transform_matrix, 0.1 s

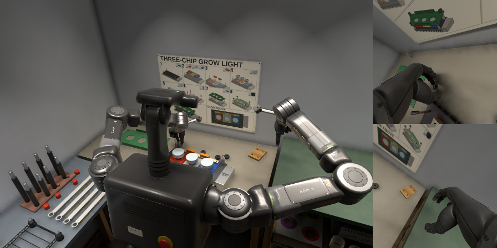R 539 -295 233, 0 0 -100, 100 -2 0, 66, tips 15 6 124, 24 87 126, 6 87 126, -10 40 66, -21 39 60. L 613 219 42, 0 0 -100, -72 -69 1, 23, tips 15 -29 125, 24 -67 125, 6 -66 125, -10 -41 66, -22 -39 60. Base. Camera -409 -324 896, 76 37 -54, 39 -92 -7
right matrix: 0.025 1.000 0.002 0.539 1.000 -0.025 0.000 -0.295 0.000 0.002 -1.000 0.233; gripper: 0.066; thumb: 0.015 0.006 0.124; index: 0.024 0.087 0.126; middle: 0.006 0.087 0.126; ring: -0.010 0.040 0.066; little: -0.021 0.039 0.060
left matrix: 0.689 -0.725 -0.005 0.613 -0.725 -0.689 -0.003 0.219 -0.001 0.005 -1.000 0.042; gripper: 0.023; thumb: 0.015 -0.029 0.125; index: 0.024 -0.067 0.125; middle: 0.006 -0.066 0.125; ring: -0.010 -0.041 0.066; little: -0.022 -0.039 0.060
base: 0.000 0.000 0.000

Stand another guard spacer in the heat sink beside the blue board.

right matrix: 0.025 1.000 0.002 0.539 1.000 -0.025 -0.001 -0.295 -0.001 0.002 -1.000 0.233; ring: -0.010 0.040 0.065
left matrix: 0.689 -0.725 -0.004 0.614 -0.725 -0.689 -0.003 0.219 -0.001 0.005 -1.000 0.040; gripper: 0.014; thumb: 0.015 -0.034 0.125; index: 0.024 -0.063 0.125; middle: 0.006 -0.061 0.125; little: -0.021 -0.039 0.059
